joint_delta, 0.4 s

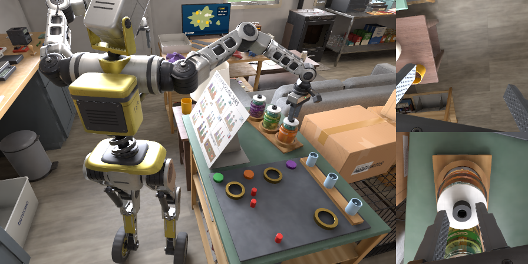R joints 112 38 114 71 58 63 38, 248 -681 942, 0 0 -100, -70 71 0, 34. L joints 121 21 -104 79 -62 93 -125, 478 86 1155, 0 0 -100, 0 100 0, 110. Torso joints 443. Base. Camera -659 -343 1530, 78 8 -62, 11 -99 1

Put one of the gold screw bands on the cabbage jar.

R605483431647484463346518 L501500500501500500500500 B500500500
